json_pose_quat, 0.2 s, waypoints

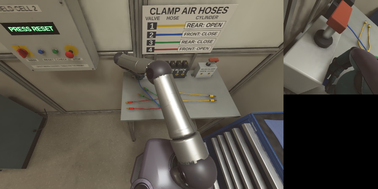R 584 341 60, 4 1 -100, 29 -96 0, 4, tips 8 34 124, 24 54 125, 6 51 126, -10 43 56, -22 42 51. Base. Camera 11 173 762, 52 13 -85, 25 -97 0
{"arm": {"position": [0.584, 0.341, 0.060], "rotation": [0.001, -0.989, -0.144, -0.019], "gripper": 0.004, "thumb": [0.008, 0.034, 0.124], "index": [0.024, 0.054, 0.125], "middle": [0.006, 0.051, 0.126], "ring": [-0.010, 0.043, 0.056], "little": [-0.022, 0.042, 0.051]}, "base": [0.000, 0.000, 0.000]}

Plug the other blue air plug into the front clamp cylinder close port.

{"arm": {"position": [0.581, 0.342, 0.060], "rotation": [0.002, -0.989, -0.145, -0.019], "gripper": 0.000, "thumb": [0.017, 0.054, 0.118], "index": [0.022, 0.046, 0.122], "middle": [0.005, 0.041, 0.121], "ring": [-0.010, 0.043, 0.055], "little": [-0.021, 0.042, 0.051]}}
